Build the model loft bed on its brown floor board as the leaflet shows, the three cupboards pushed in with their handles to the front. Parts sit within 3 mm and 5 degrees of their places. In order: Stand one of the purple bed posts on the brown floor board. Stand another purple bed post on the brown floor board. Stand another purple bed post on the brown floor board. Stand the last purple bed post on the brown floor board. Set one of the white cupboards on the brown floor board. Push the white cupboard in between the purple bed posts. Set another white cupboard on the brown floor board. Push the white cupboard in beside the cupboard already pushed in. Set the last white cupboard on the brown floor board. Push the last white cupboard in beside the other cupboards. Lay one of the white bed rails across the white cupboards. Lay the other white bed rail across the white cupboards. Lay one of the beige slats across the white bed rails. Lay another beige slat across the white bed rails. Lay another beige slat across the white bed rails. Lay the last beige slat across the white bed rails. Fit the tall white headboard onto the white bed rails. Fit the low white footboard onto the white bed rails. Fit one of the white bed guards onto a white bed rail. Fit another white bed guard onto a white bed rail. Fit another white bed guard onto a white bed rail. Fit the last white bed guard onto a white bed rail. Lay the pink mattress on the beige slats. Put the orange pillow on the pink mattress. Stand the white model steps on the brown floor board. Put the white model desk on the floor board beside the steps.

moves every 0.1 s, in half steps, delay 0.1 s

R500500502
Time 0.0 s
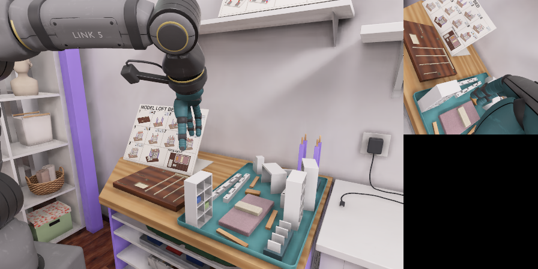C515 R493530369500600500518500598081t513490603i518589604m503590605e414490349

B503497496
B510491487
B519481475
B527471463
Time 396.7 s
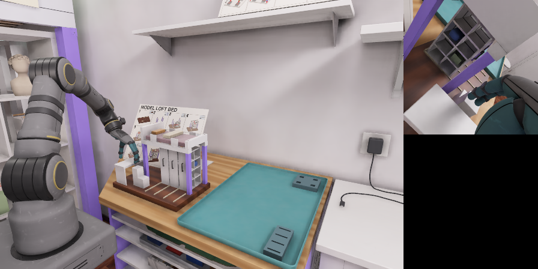C515 R427576474500600499582500443081t512492603i520586605m506590605e404497413

R446436416
R451444425
R459456438
R475472459
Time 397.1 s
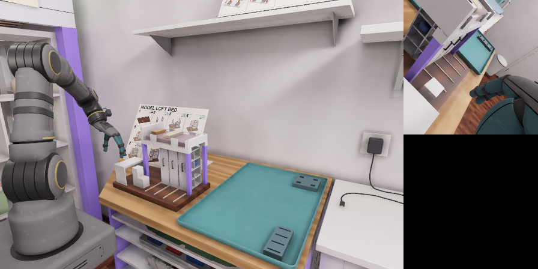C515 R418566460500600500583500444081t513490603i520589604m506590606e404491399

R489486480
hold
hold
hold
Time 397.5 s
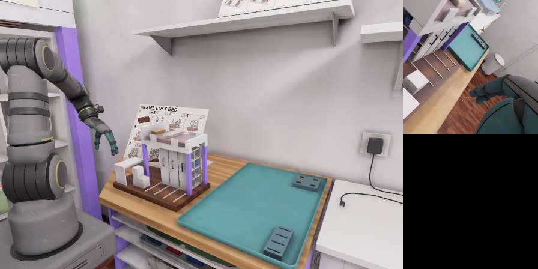C515 R416563456500600499582500443081t513490603i520589604m506590606e404490396

hold
hold
hold
hold
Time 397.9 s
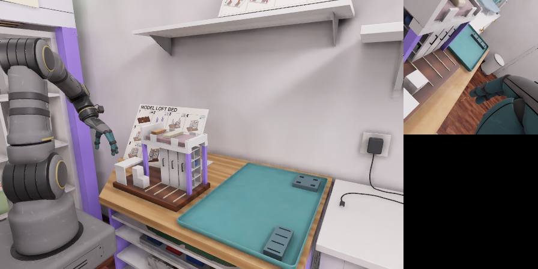C515 R416563456500600499582500443081t513490603i520589604m506590606e404490396

hold
hold
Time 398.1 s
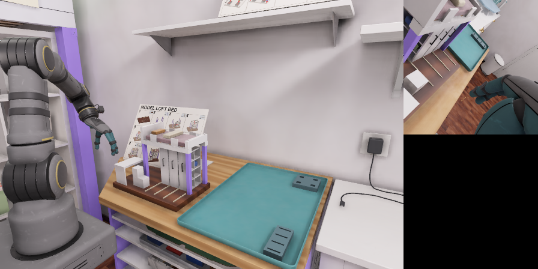C515 R416563456500600499582500443081t513490603i520589604m506590606e404490396

hold
hold
hold
hold
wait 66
done
